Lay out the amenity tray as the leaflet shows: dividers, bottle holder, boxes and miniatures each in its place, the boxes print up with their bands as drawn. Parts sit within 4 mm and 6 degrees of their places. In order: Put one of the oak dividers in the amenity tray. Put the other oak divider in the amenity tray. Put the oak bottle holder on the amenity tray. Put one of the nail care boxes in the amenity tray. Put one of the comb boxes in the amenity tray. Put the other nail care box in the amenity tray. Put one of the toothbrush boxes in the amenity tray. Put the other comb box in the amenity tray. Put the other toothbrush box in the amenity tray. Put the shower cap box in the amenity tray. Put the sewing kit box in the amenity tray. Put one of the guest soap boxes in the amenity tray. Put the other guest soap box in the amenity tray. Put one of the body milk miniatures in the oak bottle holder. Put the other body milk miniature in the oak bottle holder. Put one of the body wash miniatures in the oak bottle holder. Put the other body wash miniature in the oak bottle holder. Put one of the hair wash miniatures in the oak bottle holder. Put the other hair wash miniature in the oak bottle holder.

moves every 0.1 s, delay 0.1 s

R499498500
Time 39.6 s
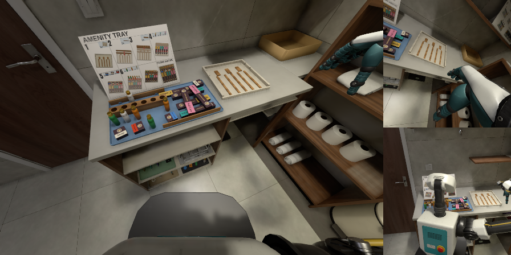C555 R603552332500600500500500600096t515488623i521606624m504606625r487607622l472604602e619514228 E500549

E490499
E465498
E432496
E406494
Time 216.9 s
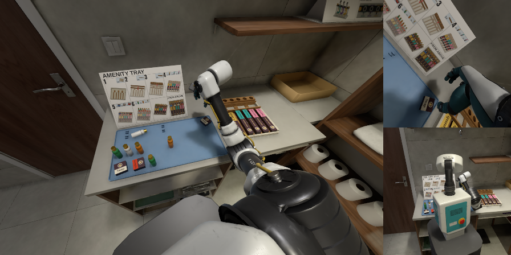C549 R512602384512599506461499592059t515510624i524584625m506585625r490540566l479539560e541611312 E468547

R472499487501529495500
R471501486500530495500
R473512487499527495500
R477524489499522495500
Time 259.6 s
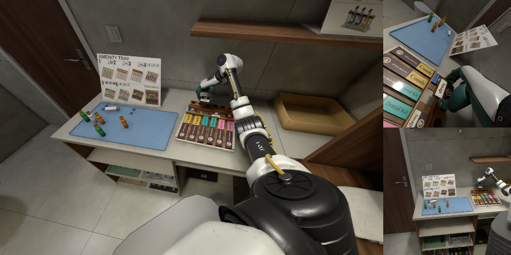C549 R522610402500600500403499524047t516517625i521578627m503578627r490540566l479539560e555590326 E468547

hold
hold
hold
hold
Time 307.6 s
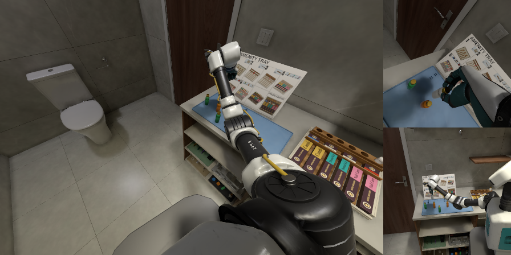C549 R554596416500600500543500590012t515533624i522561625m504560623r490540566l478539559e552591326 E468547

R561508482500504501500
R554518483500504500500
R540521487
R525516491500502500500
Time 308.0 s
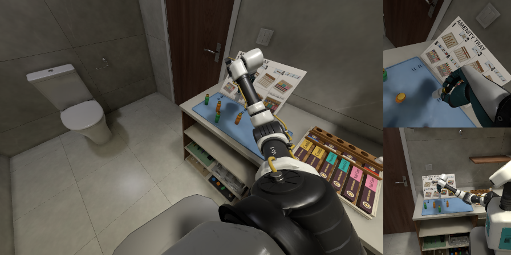C549 R575602410500600500548500588012t515533624i522561625m504560623r490540566l478539559e577589316 E468547

R511508496
hold
hold
hold
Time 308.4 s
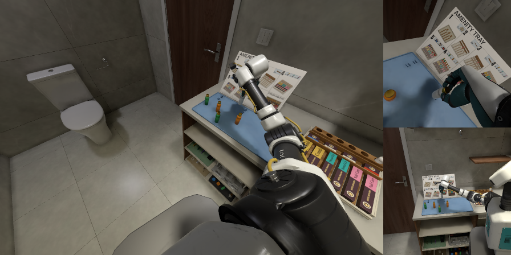C549 R578605409500600500548500588012t515533624i522561625m504560623r490540566l478539559e581588314 E468547

hold
B500499497
B499496488
R500498498 B498493475
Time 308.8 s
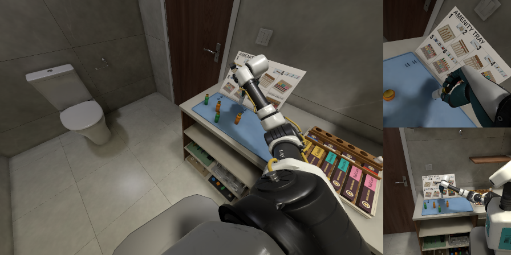C549 R578605409500600500548500588012t515533624i522561625m504560623r490540566l478539559e582588314 E468547

B497489462
B496486450
B496483440
B495482433
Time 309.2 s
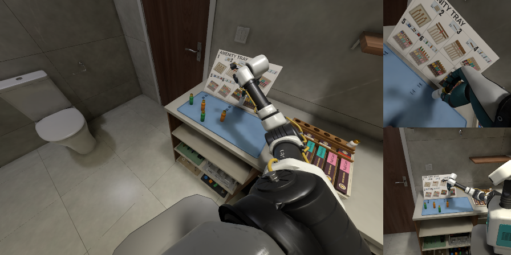C549 R579605409500600500548500588012t515533624i522561625m504560623r490540566l478539559e582588314 E468547

B494480428
B494479426
B494480427
B494480429
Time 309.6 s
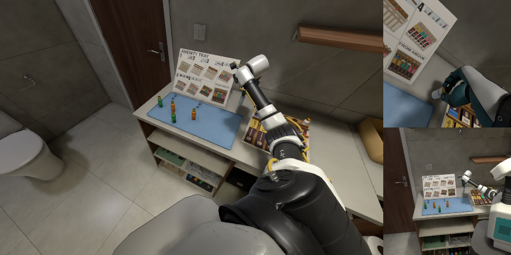C549 R578605409500600500548500588012t515533624i522561625m504560623r490540566l478539559e582588313 E468547

B495482435
B495484442
B496486450
B497490462
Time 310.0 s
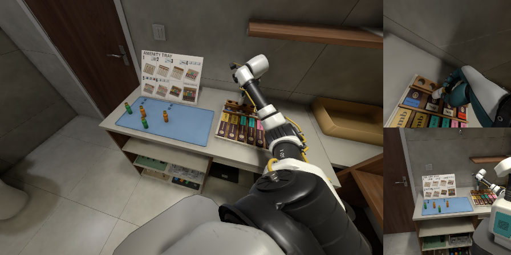C549 R578605409499600500548500588012t515533624i522561625m504560623r490540566l478539559e581588314 E468547

B498493474
B499497488
hold
hold
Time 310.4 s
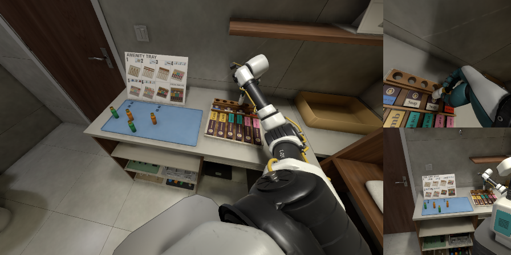C549 R578605409500600500548500588012t515533624i522561625m504560623r490540566l478539559e581588314 E468547

hold
hold
hold
hold
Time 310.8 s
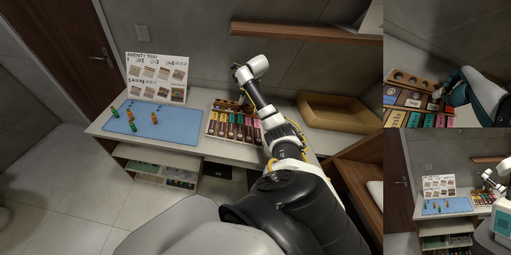C549 R578605409500600500548500588012t515533624i522561625m504560623r490540566l478539559e581588314 E468547

hold
hold
R511498502502500497500
R523498506503500494500
R532498508504500491500
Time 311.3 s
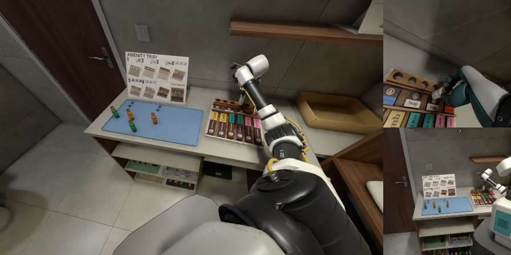C549 R581605410502600501548498588012t515533624i522561625m504560623r490540566l478539559e583587313 E468547

R532499508504500491500
R522506505503500493500
R509512501
R501512499
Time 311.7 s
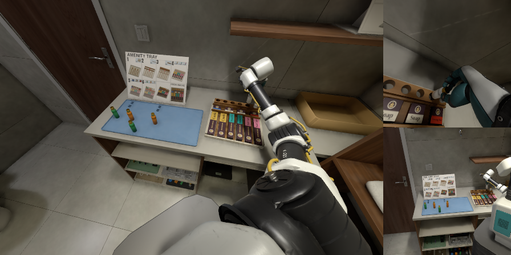C549 R592607414512599505547489587012t515533624i522561625m504560623r490540566l478539559e584587312 E468547

R499506499
R499501499
hold
hold
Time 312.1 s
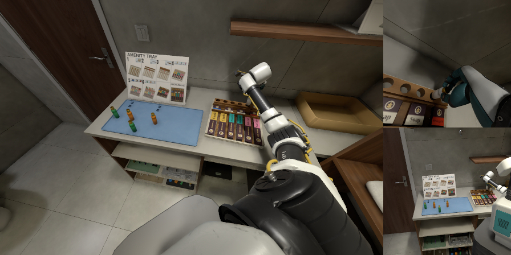C549 R592610414512599506547489587012t515533624i522561625m504560623r490540566l478539559e584588312 E468547

R499500498
R498502497
R498503497
R498502498
